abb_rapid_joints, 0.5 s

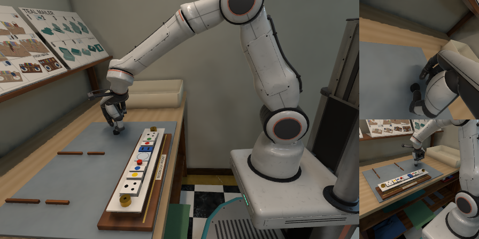R joints 14 18 103 -49 40 53, 665 -218 36, -1 0 -100, 64 -77 -1, 20, tips 24 38 155, 24 96 156, 9 62 105, -14 57 94, -31 55 85. Torso joints 362. Base. Camera 371 519 429, 1 -90 -45, -100 2 -6
MoveAbsJ [14.5,18.4,102.6,-48.8,39.7,52.9], vmax, fine, tool0;
g_MoveTo 20.0;
Set_thumb [23.5,37.7,155.0];
Set_index [24.2,96.1,156.5];
Set_middle [9.1,61.8,104.9];
Set_ring [-14.1,57.2,93.9];
Set_little [-30.5,55.3,84.5];
Set_torso [362.4];
Set_base [0.0,0.0,0.0];

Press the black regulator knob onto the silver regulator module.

MoveAbsJ [14.9,18.5,104.6,-50.2,36.5,56.6], vmax, fine, tool0;
Set_thumb [23.5,37.6,155.0];
Set_index [24.4,96.7,156.0];
Set_middle [9.1,61.8,105.0];
Set_ring [-14.3,57.4,93.9];
Set_little [-29.3,55.3,83.9];
